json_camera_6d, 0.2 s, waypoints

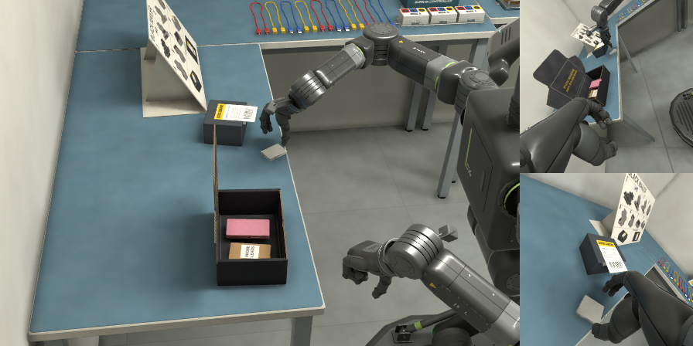R 44 -105 1851, -1 77 64, -60 -51 61, 58, tips 15 11 125, 24 83 126, 6 83 125, -10 40 66, -21 39 60. L 211 217 1316, -1 77 64, 54 55 -65, 30, tips 15 -24 124, 24 -69 125, 7 -69 125, -10 -40 66, -22 -39 59. Base. Camera 1175, 1 -77 -64
{"right": {"position": [0.044, -0.105, 1.851], "rotation": [-0.801, 0.374, -0.468, -0.599, -0.515, 0.613], "gripper": 0.058, "thumb": [0.015, 0.011, 0.125], "index": [0.024, 0.083, 0.126], "middle": [0.006, 0.083, 0.125], "ring": [-0.010, 0.040, 0.066], "little": [-0.021, 0.039, 0.060]}, "left": {"position": [0.211, 0.217, 1.316], "rotation": [0.845, -0.334, 0.419, 0.535, 0.545, -0.645], "gripper": 0.030, "thumb": [0.015, -0.024, 0.124], "index": [0.024, -0.069, 0.125], "middle": [0.007, -0.069, 0.125], "ring": [-0.010, -0.040, 0.066], "little": [-0.022, -0.039, 0.059]}, "base": [0.000, 0.000, 0.000]}

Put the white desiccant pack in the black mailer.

{"right": {"position": [0.044, -0.103, 1.853], "rotation": [-0.800, 0.375, -0.468, -0.600, -0.514, 0.613], "gripper": 0.058, "thumb": [0.015, 0.009, 0.125], "index": [0.024, 0.083, 0.126], "middle": [0.006, 0.084, 0.125], "ring": [-0.010, 0.040, 0.067], "little": [-0.021, 0.040, 0.060]}, "left": {"position": [0.211, 0.218, 1.316], "rotation": [0.845, -0.334, 0.419, 0.535, 0.545, -0.645], "gripper": 0.030, "thumb": [0.015, -0.024, 0.124], "index": [0.025, -0.069, 0.125], "middle": [0.007, -0.069, 0.125], "ring": [-0.010, -0.040, 0.066], "little": [-0.021, -0.039, 0.059]}, "base": [0.000, 0.000, 0.000]}
